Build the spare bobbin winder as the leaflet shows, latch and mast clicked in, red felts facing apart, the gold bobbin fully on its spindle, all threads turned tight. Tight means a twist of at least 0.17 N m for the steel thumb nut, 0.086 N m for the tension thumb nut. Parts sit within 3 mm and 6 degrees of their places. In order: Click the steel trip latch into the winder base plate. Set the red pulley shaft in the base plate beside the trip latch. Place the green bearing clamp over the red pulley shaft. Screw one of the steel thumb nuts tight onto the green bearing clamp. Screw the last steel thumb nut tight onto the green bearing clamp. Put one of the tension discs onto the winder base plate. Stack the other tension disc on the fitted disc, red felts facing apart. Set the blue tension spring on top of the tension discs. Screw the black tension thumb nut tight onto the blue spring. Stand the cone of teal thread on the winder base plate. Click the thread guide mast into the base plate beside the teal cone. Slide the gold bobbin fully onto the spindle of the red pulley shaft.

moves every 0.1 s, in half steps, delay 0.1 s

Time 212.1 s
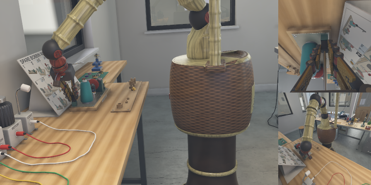C516 R416601602507584553401501512017e488477594

R501498502498500499500
hold
hold
R504498501
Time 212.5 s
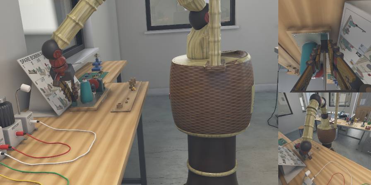C516 R416601602507584553401501512017e488477594

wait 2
R503500503
R503504503
R503508503
R503514503
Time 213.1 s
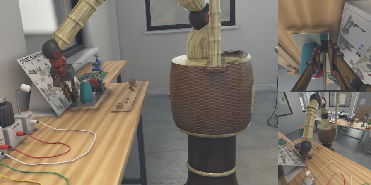C516 R416601602507584553401501512017e488477594

R503518503
R506522502
R505526504
R501496502498500499500
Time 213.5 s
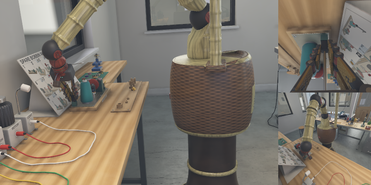C516 R416601602507584554401501512017e488478594

hold
hold
hold
hold
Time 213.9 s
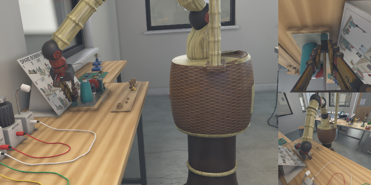C516 R416601602507584554401501512017e488477594

hold
R503494503496498501500
R503492503
R503492503498500499500
hold
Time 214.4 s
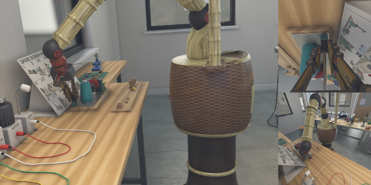C516 R416601602507585552401501511017e489476595

hold
R504496501500500500500
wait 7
R504496501500500500517
hold
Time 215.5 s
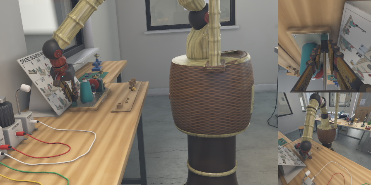C516 R416601602507585552401501511017e489476595

R503494503
hold
hold
hold
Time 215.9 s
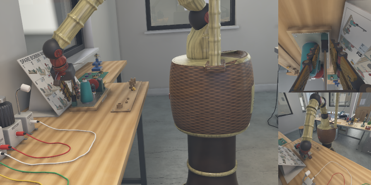C516 R417601603507585552401501511033e489476595

hold
hold
hold
R501476490
R499454481
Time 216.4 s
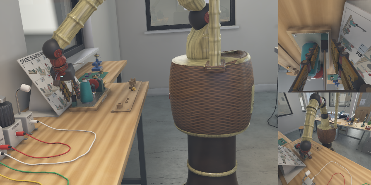C516 R416601602507585552401501512034e489476595

R499426475498502499500
R502408473498502499500
R498394472498502501500
R498392472496502501500
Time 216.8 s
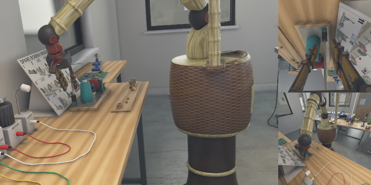C516 R416584596507585552401500512034e492469594

R498392472
R500392473498504499500
R511394476496504499500
R527402485496504501496
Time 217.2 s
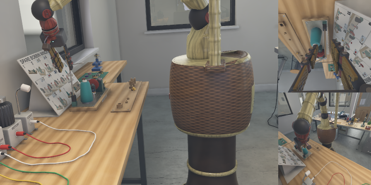C516 R415561590507587549401500514034e498459594

R558432507496504501500
R583472529496504499500
R589512545496504499500
R583538550
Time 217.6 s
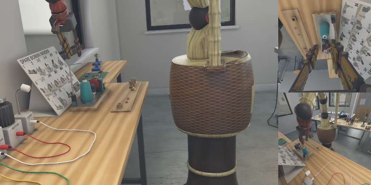C516 R429550593507589546401500516030e510446598

R580550553498504499500
R575552556498504501500
R573550562496502501500
R572550565496502499500
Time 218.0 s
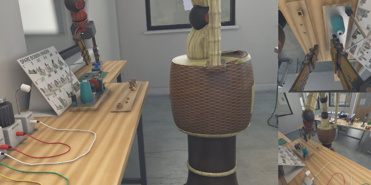C516 R445562605508589544402500518030e520441605

R569550569498502499500
R564550571498502499500
R559548574498502501500
R557548575498504501500
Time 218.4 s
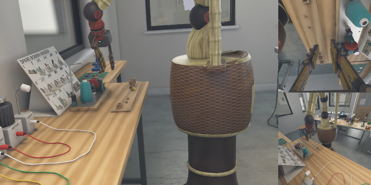C516 R460574620508590542402500519030e526439611

R554550579
R548548583498502501500
R546548585496502501500
R543546586
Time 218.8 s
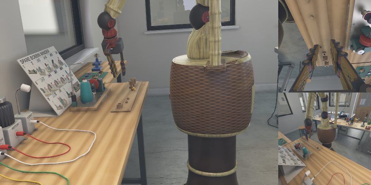C516 R470586637509592539402500522030e529440618

R541548587500502500500
R537548586499502502500
R533544577
R529540563499500502500
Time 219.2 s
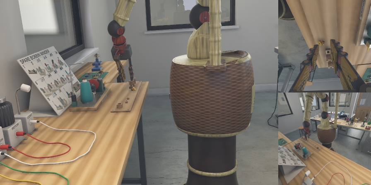C516 R479597656509592537403501523030e527444627

R518534539
R509528519500500500500
R502514507
hold
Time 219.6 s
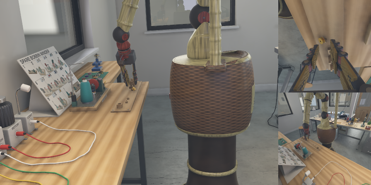C516 R482605664510593536403501524030e525448632

R502496501
hold
hold
hold
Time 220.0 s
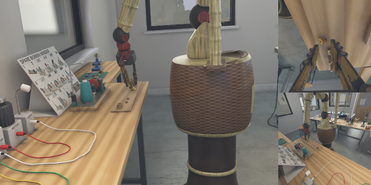C516 R482605663509593536403501524030e524449632

R502476501
R502452501
R502436501
R501430502
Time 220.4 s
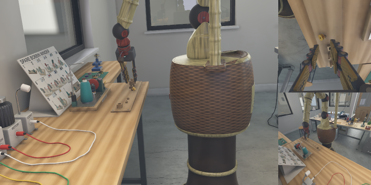C516 R482598663509593536403500523030e528445632

R501440502
R501458502
R502480501
hold
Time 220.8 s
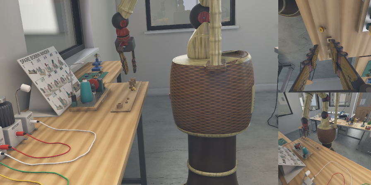C516 R482587663509593536403500523030e535438631

hold
hold
R504500501499510504500
R506504502496522507500
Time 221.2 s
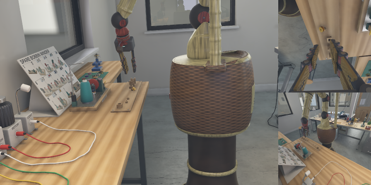C516 R482587663509593536403500524030e535438630

R506510502492534512500
R506514502492542514500
R508516502492546514500
R508516502491546516500
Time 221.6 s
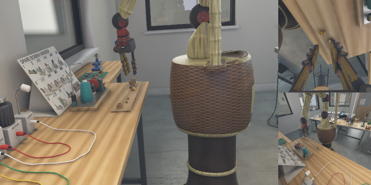C516 R483590663510595529413494550030e535439632

R506516500491548516500
R506516500491548516500
R506516502491548516500
R508514502491548516500
